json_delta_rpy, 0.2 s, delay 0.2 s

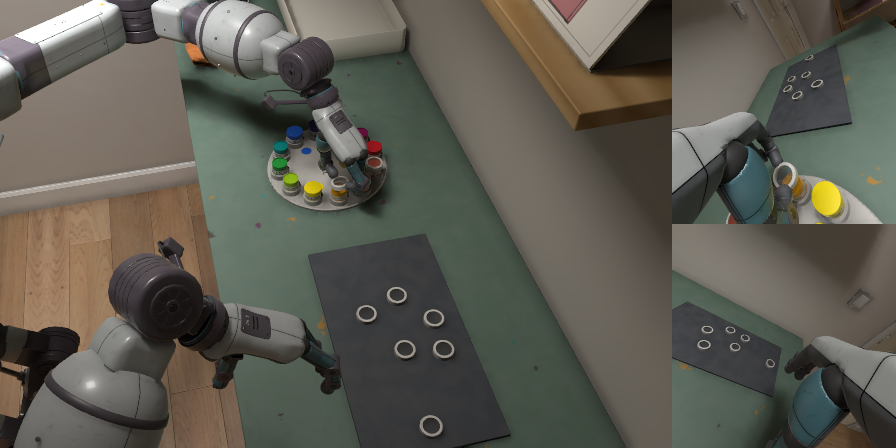R 680 -306 227, 0 0 -100, 100 0 0, 119, tips 21 -14 152, 30 130 154, 6 130 155. L 810 229 58, 3 -1 -100, -65 76 -3, 16, tips 24 -34 134, 26 -83 135, 9 -56 78. Base. Camera 732 -805 1088, 4 67 -74, 100 -6 0

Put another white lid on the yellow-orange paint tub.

{"left": {"position": {"x": 0.1, "y": 0.3, "z": -0.8}, "grip": 0.01, "thumb": {"thumb_x": 0.0, "thumb_y": 5.0, "thumb_z": 2.1}, "index": {"index_x": -0.1, "index_y": -4.4, "index_z": 2.1}}}
